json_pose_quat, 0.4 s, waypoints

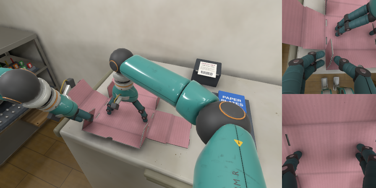R 556 21 797, 1 0 -100, 0 100 0, 126, tips 0 -73 145, 12 71 146, -12 71 147. L 459 134 846, 43 -13 -89, -7 -99 12, 20, tips 0 20 146, 12 -18 146, -12 -18 147. Base. Camera 193 -158 1269, 70 24 -68, 32 -95 0
{"right": {"position": [0.556, 0.021, 0.797], "rotation": [0.005, 0.002, 1.000, 0.002], "gripper": 0.126, "thumb": [0.000, -0.073, 0.145], "index": [0.012, 0.071, 0.146], "middle": [-0.012, 0.071, 0.147]}, "left": {"position": [0.459, 0.134, 0.846], "rotation": [0.065, 0.972, -0.019, 0.225], "gripper": 0.020, "thumb": [0.000, 0.020, 0.146], "index": [0.012, -0.018, 0.146], "middle": [-0.012, -0.018, 0.147]}, "base": [0.000, 0.000, 0.000]}

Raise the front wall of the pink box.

{"right": {"position": [0.555, 0.020, 0.784], "rotation": [0.000, -0.002, 1.000, 0.000], "gripper": 0.113, "thumb": [0.000, -0.066, 0.147], "index": [0.012, 0.067, 0.149], "middle": [-0.012, 0.067, 0.148]}, "left": {"position": [0.459, 0.134, 0.845], "rotation": [0.065, 0.972, -0.019, 0.224], "gripper": 0.012, "thumb": [0.000, 0.014, 0.146], "index": [0.012, -0.014, 0.146], "middle": [-0.012, -0.013, 0.147]}}
